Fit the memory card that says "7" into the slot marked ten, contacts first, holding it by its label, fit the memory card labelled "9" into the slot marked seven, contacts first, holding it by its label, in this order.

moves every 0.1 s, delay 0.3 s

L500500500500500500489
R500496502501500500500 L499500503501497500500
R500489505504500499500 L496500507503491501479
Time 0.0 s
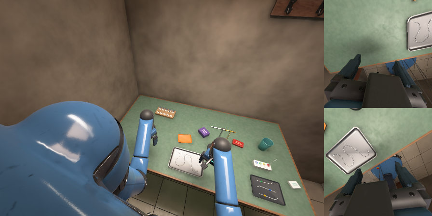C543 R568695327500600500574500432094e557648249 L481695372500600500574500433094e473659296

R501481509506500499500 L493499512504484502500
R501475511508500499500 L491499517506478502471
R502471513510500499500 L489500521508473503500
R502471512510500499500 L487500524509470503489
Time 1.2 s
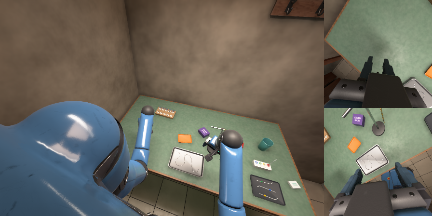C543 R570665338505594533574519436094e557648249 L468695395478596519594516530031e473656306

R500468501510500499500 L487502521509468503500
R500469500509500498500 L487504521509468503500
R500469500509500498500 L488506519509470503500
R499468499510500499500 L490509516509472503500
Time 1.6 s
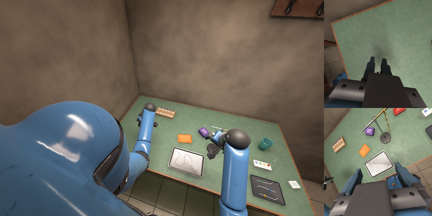C543 R570651339507588547575527439094e557648248 L462696406463591517566512574020e475652315

R500472497509500499500 L493510511507477502500
R500479497507500499500 L496509505505483502500
R500487498504500499500 L498506502504490501500
hold
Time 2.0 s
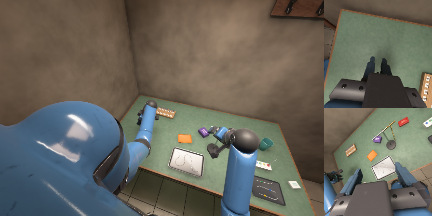C543 R570636338509579561575534444094e557648248 L456700414452587509523503597020e476642329

hold
hold
hold
B503502498
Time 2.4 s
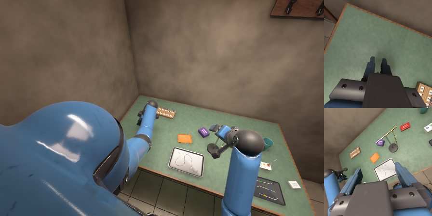C543 R570633338510577563576536445094e557648249 L456701414450587507514500599020e476641331

R500499499 B507505496
B512507493
B516510490
B520513488
B524515486
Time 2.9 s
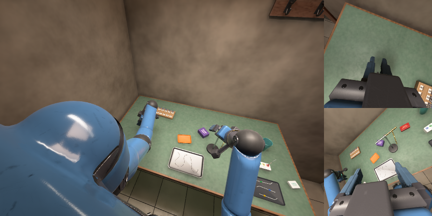C543 R570632338510577564576536445094e557648251 L456701415451587508514499599020e477641333

B528517484
B530518482
B531519481
B533520480
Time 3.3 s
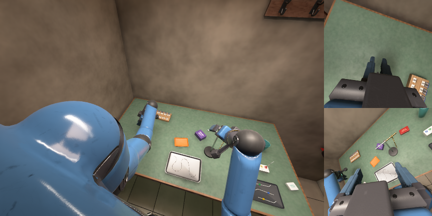C543 R570632338510577563576536445094e558648251 L456702414451587508515500599020e478641333

B534521480
B534521480
B534521480
B533520480
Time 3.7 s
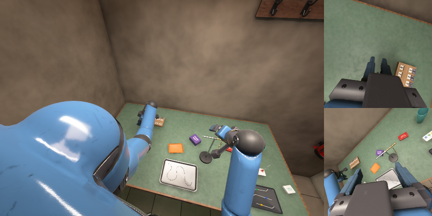C543 R570633338510577563576536445094e557648251 L456701414451587508515500599020e478641334

B530519482
B528517483
B525515485
B521513487
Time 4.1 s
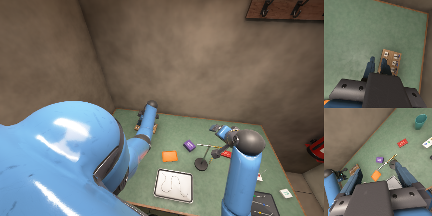C543 R570633338510577563576536445094e557648250 L456702414451587507514500599020e477641332

B517511489
B514509492
B509506495
B504503498
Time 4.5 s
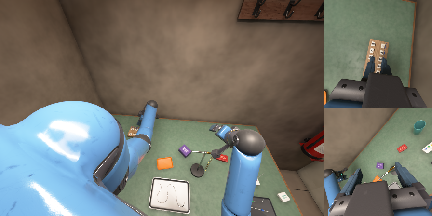C543 R570633338509577563576536445094e557648249 L456702414451587507514500599020e477641332

R499499498
hold
hold
hold
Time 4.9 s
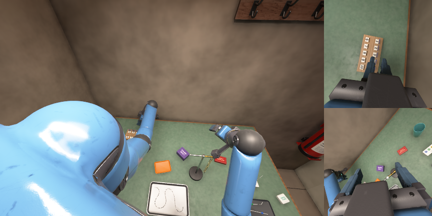C544 R570633338509577563576536445094e557648248 L456702414451587507514500599020e476641330

hold
hold
R500503500 L500503500
R500509499e500509500 L500509499e500509500
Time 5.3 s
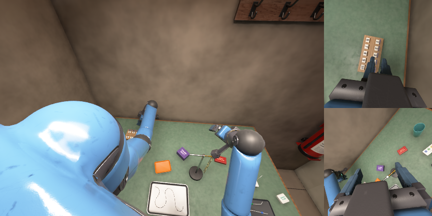C543 R570633338510577563576536445094e557648249 L456701415451587508515500599020e476641331

R500517499e500518500 L500516499e500518500
R500523500e500522499 L500523499e500521500
R500523501e500521498 L500524501e500519501
R500521500e500521499 L500522501e500519501
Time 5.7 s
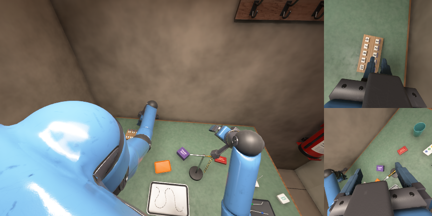C543 R570633338510577563576536445094e557649248 L456702414451587507514500599020e477642331

R500519500e500520500 L500519500e500520500
R500518499e500519501 L500518499e500520499
R500518499e500519501 L500518499e500520500
R500515500e500518503 L500514499e500521499
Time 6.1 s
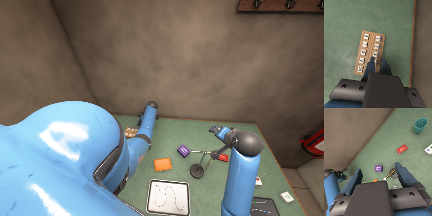C543 R570634338510577563576536445094e557648247 L456703414451587507515500599020e476641331

R500507500e500511504 L500507500e500515499
hold
hold
hold
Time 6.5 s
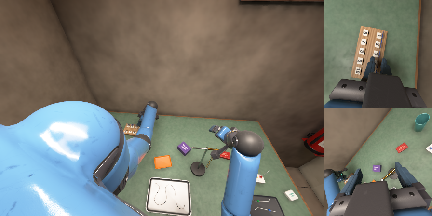C543 R570633338510577563576536445094e557648249 L456702414451587507514500599020e476641331

hold
L503500500
L506502501
L505504501
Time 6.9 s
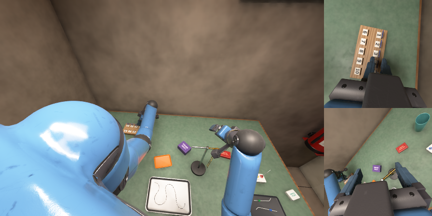C543 R570632338510577563576536445094e557648249 L456701414451587507515500599020e477641331

L503506500
L501507500
L500508500
L500508500
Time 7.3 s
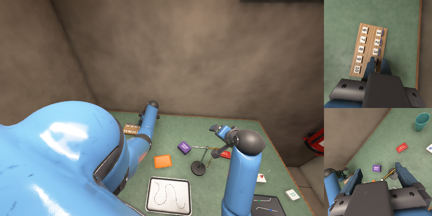C543 R570633338510577563576536445094e557648249 L458703415451587507515500599020e477640332

L500508500500501500500
L500506500
L500504500
hold
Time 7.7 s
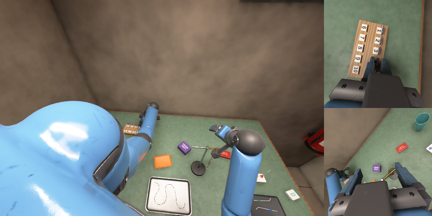C543 R570633338510577563576536445094e557648249 L458706415451587507515500599020e478639333

hold
L500500499500500500480
hold
hold
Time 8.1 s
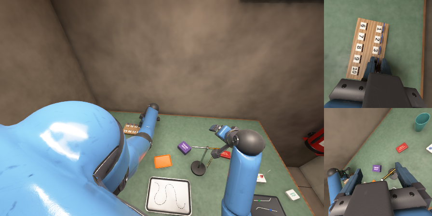C543 R570633338510577563576536445094e557648249 L458708415451587508515500599020e478639333

hold
hold
hold
hold
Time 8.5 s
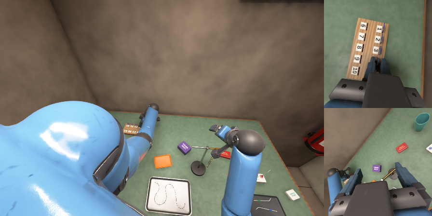C543 R570633338510577563576536445094e557648249 L458708415451587508515500599003e478639333

hold
L499496500
L499493500
L500490500
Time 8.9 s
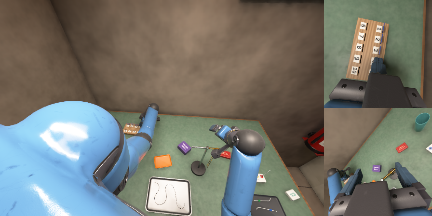C543 R570633338510577563576536445094e557648249 L458708415451587508515500599001e478639333

L500489499
L500488499
L501488499
L504488492
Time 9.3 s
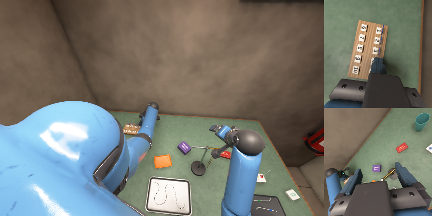C543 R570633338510577563576536445094e557648249 L458704415451587508515500599001e477640332

L508489483
L512494475
L514501472
L510507477
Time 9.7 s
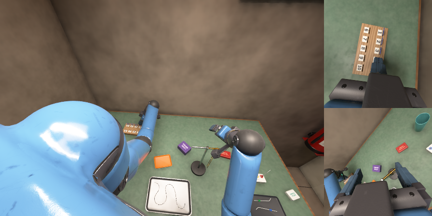C543 R570633338510577563576536445094e557648249 L460699411451587508515500599001e478644327

L506510486
L503510494
L501507499
L500503500
